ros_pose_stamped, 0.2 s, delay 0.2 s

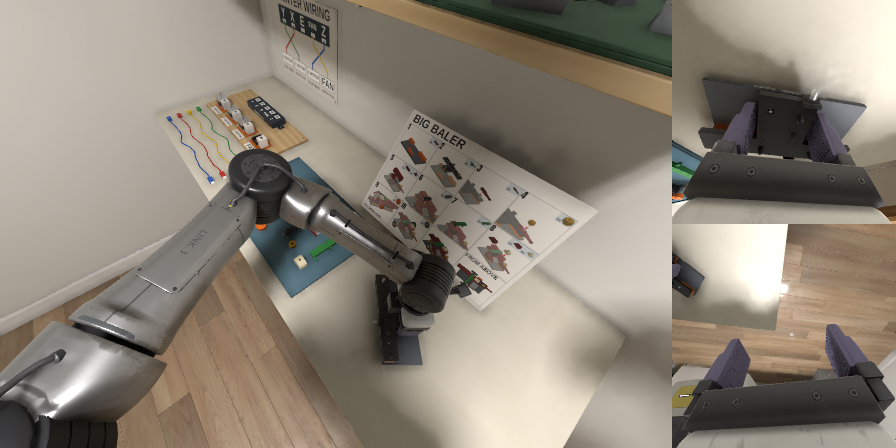R 317 -317 318, 0 0 -100, 0 -100 0, 94. L 445 6 34, 0 0 -100, -84 -55 0, 65. Base. Head 34 54. Camera 221 40 604, 49 33 -81, 55 -83 0
right_pose: {position: {x: 0.3169, y: -0.3174, z: 0.3177}, orientation: {x: -1.000, y: 0.000, z: 0.000, w: 0.000}}
right_gripper: {position: 0.0940}
left_pose: {position: {x: 0.4454, y: 0.0060, z: 0.0342}, orientation: {x: -0.880, y: 0.475, z: 0.001, w: 0.001}}
left_gripper: {position: 0.0649}
base: {forward: 0.0000, left: 0.0000, turn_left: 0.000}
head: {pan: 0.587, tilt: 0.941}

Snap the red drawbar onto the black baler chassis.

right_pose: {position: {x: 0.3170, y: -0.3172, z: 0.3181}, orientation: {x: -1.000, y: 0.000, z: 0.000, w: 0.000}}
left_pose: {position: {x: 0.4457, y: 0.0065, z: 0.0408}, orientation: {x: -0.880, y: 0.475, z: 0.002, w: 0.002}}
base: {forward: 0.0000, left: -0.0001, turn_left: 0.000}
